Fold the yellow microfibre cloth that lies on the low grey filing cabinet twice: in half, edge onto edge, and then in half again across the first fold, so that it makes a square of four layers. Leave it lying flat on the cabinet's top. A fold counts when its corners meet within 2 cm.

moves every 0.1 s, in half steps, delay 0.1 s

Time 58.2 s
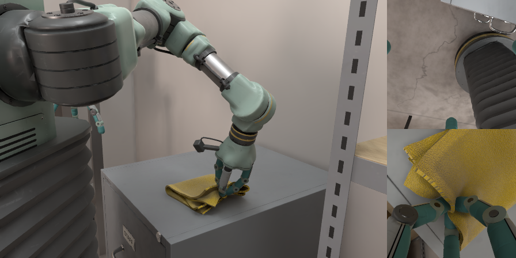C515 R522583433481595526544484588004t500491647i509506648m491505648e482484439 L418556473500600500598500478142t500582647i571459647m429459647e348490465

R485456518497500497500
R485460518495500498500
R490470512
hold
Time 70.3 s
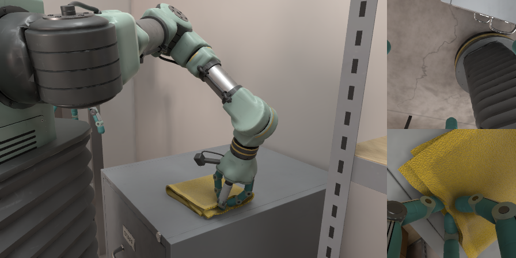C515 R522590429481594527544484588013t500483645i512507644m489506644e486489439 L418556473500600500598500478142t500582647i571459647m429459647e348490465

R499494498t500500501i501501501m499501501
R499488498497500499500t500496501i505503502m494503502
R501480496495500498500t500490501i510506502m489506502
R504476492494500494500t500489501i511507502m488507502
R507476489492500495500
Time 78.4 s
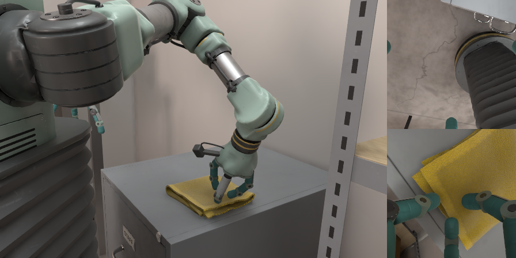C515 R519583426476590535543477588027t500477644i518511644m482510644e493481435 L418556473500600500598500478142t500582647i571459647m429459647e348490465

R489530493506494500500
R494526496504494501500
R497520497504496501500e507532502
hold
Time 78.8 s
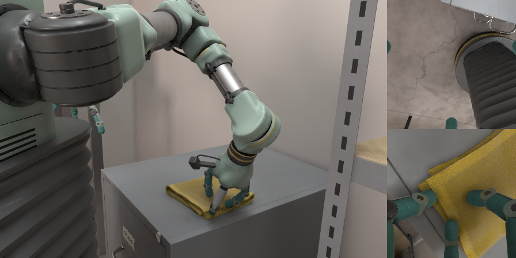C515 R517588425474589537539475588041t500471647i525514646m476514646e495486436 L418556473500600500598500478142t500582647i571459647m429459647e348490465

hold
hold
Rm499500500
hold
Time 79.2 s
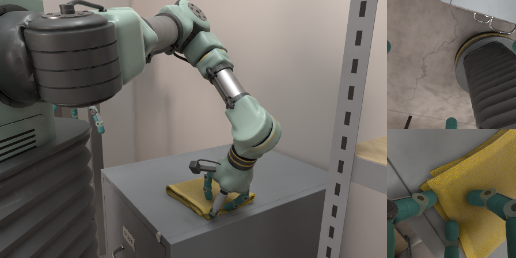C515 R517590425474589538539474588040t500472646i525514646m476514646e496488436 L418556473500600500598500478142t500582647i571459647m429459647e348490465

Rm498500500
Rt500504500i497498500m502498500
R502502499
Rt500504500i496498500m503498500
R504502501t500504500i496498500m503498500
R506500500t500504501m503498501
R508502499t500504501i496498501
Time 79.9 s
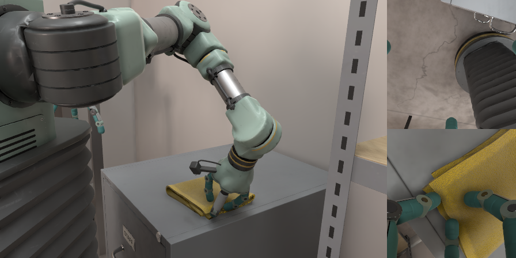C515 R517590425474589538539474588032t500477646i521512646m479513646e496489436 L418556473500600500598500478142t500582647i571459647m429459647e348490465

Rt500504500i496498500m503498500
R506502500t500505500i496497500m503497500
R506500500t500505500i495497499m503497500
R508500499i495497500
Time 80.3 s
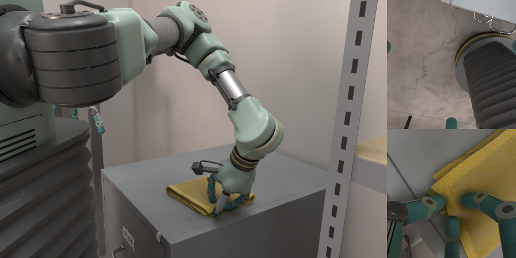C515 R518590425474589538538474589023t500483646i518510647m483511646e497489436 L418556473500600500598500478142t500582647i571459647m429459647e348490465

R508500499t500504500i495497499m503497500
R508502497t500505500i495497499
R508502497i494497499m503497501
Rt500505500i494497499
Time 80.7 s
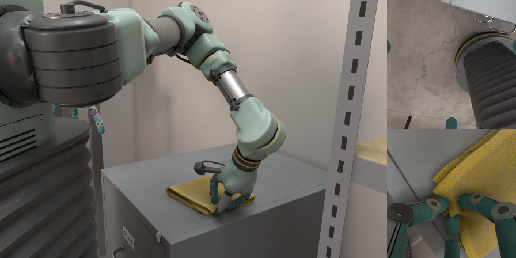C515 R519591425473589538538474589015t500488647i515509647m487509646e498489435 L418556473500600500598500478142t500582647i571459647m429459647e348490465

R504500499t500506500i493496499m503497500
Rt500504499i498499498m504496499
Rt500501499m505496499
hold
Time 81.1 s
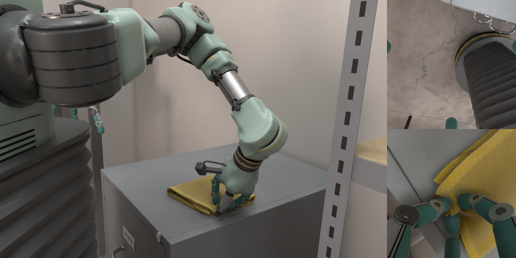C515 R520591425473589538538474588012t500490648i515509649m488509647e498489435 L418556473500600500598500478142t500582647i571459647m429459647e348490465

R500500500t500509496i488493494m508494495
R498490501497500499500t500522488i472484483m522485483
R496480501497500497500t500532478i461478468m533479468
R494464506494500494500t500533475i460477463m536477464
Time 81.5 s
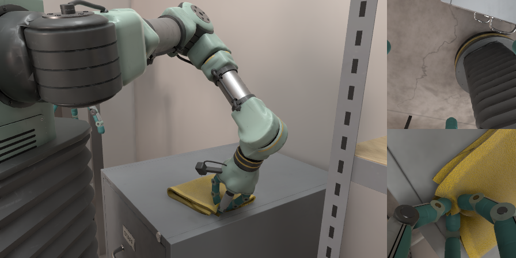C515 R520590425474589537538474589008t500492647i513508647m491508646e498489435 L418556473500600500598500478142t500582647i571459647m429459647e348490465

R489454510491500493500
R484448514488500491500
R482450515488500491500m534477465
R486462514i462478464
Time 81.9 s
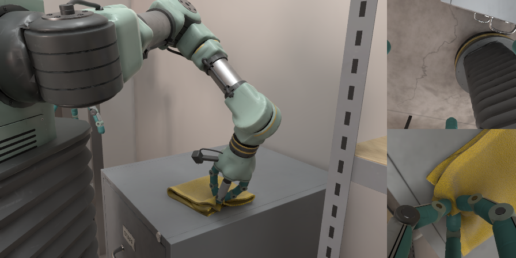C515 R519584427477591533537477590006t500493646i512507646m492508646e491485437 L418556473500600500598500478142t500582647i571459647m429459647e348490465

hold
hold
hold
hold
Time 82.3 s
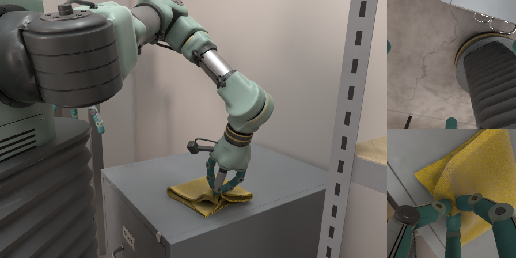C515 R517581428479593531537478590006t500493646i512507646m492508646e484482438 L418556473500600500598500478142t500582647i571459647m429459647e348490465

hold
Re502498499
R499498498e516480492
Re534458481
Re549440470
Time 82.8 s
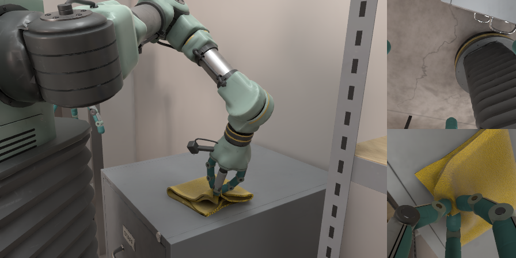C515 R517581428479593531537478590006t500493646i512507646m492508646e484481438 L418556473500600500598500478142t500582647i571459647m429459647e348490465

Re559434462
Re563434456
Re567436450
Re570442445
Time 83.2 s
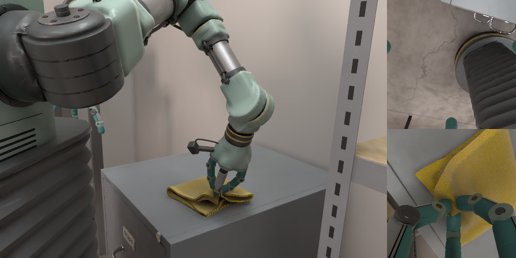C515 R518581428479593531537478590006t500493646i512507646m492508646e493471432 L418556473500600500598500478142t500582647i571459647m429459647e348490465

R495484504
R489468510
R480448522501498502500
R470436534503498501500
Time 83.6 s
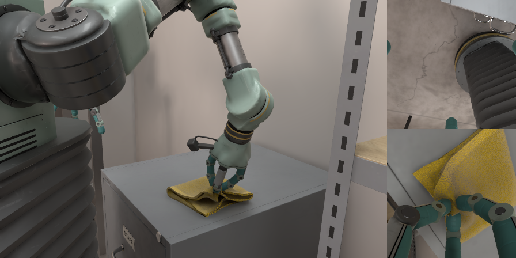C515 R517579429479593531537478590006t500493646i512507646m492508646e501463425 L418556473500600500598500478142t500582647i571459647m429459647e348490465

R463430545
R458428554503500501500
R452434560500500500500e410456503
R450442567497500497500e396468508
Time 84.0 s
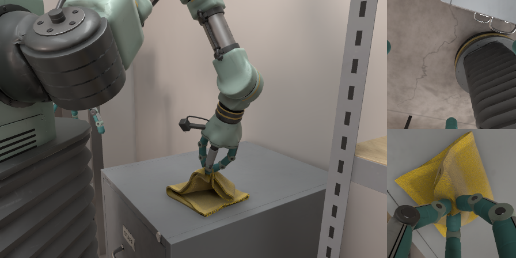C515 R512569436478592532537478590006t500493646i512507646m492508646e492455424 L418556473500600500598500478142t500582647i571459647m429459647e348490465

R445452573492500495500e384482514
R443462578491500493500e379498518
R441476579488500491500e382514521
R443490578488500491500
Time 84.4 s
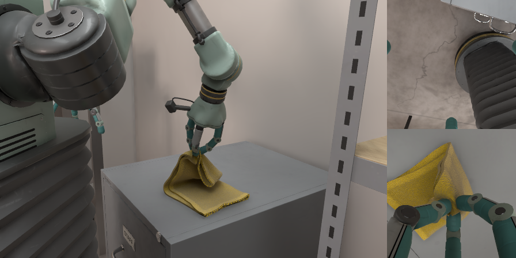C515 R504562447481594528536480591006t500493646i512507646m492508646e475450426 L418556473500600500598500478142t500582647i571459647m429459647e348490465

R449502570491500493500
R458510560492500495500
R468510541
hold
